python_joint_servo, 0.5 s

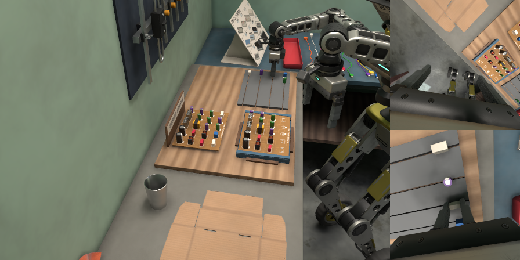R joints 105 116 -108 118 -98 89 -146, 231 -503 45, 0 0 -100, -52 -85 0, 25. L joints 134 27 -119 70 -52 99 -144, 490 191 326, 0 0 -100, 0 -100 0, 110. Torso joints 342. Base. Camera 1054 882 905, -23 -76 -60, -95 32 -3
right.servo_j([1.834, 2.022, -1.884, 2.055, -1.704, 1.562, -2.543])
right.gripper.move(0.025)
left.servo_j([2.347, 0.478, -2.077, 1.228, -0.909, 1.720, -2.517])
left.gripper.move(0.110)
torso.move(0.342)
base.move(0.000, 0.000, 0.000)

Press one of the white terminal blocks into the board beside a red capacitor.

right.servo_j([1.896, 1.886, -1.796, 2.190, -1.600, 1.699, -2.282])
right.gripper.move(0.000)
left.servo_j([2.344, 0.481, -2.079, 1.235, -0.911, 1.713, -2.514])
torso.move(0.345)
